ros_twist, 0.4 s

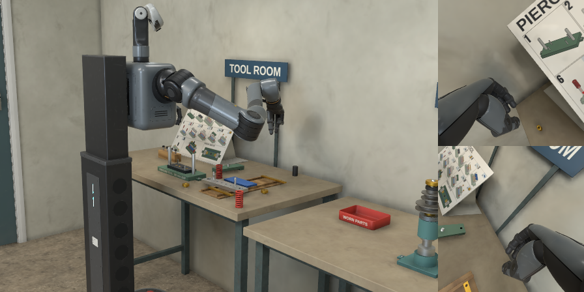R 576 -208 1016, 1 -1 -100, 88 48 0, 18, tips 17 29 124, 25 64 125, 6 64 124, -13 40 67. L 629 612 937, 5 -1 -100, -100 0 -5, 18, tips 17 -30 123, 25 -65 125, 6 -64 125, -13 -40 66. Base. Camera -992 -1735 1393, 63 75 -20, 77 -64 1

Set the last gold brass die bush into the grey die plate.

right_twist: {linear: {x: 0.000, y: 0.000, z: 0.000}, angular: {x: 0.00, y: 0.00, z: 0.00}}
right_gripper: {position: 0.018}
right_thumb: {thumb_x: 0.000, thumb_y: 0.000, thumb_z: 0.000}
right_index: {index_x: 0.000, index_y: 0.000, index_z: 0.000}
right_middle: {middle_x: 0.000, middle_y: 0.000, middle_z: 0.000}
right_ring: {ring_x: 0.000, ring_y: 0.000, ring_z: 0.000}
left_twist: {linear: {x: 0.000, y: 0.000, z: -0.167}, angular: {x: 0.00, y: 0.00, z: 0.00}}
left_gripper: {position: 0.018}
left_thumb: {thumb_x: 0.000, thumb_y: 0.000, thumb_z: 0.000}
left_index: {index_x: 0.000, index_y: 0.000, index_z: 0.000}
left_middle: {middle_x: 0.000, middle_y: 0.000, middle_z: 0.000}
left_ring: {ring_x: 0.000, ring_y: 0.000, ring_z: 0.000}
cmd_vel: {linear: {x: 0.000, y: 0.000}, angular: {z: 0.000}}
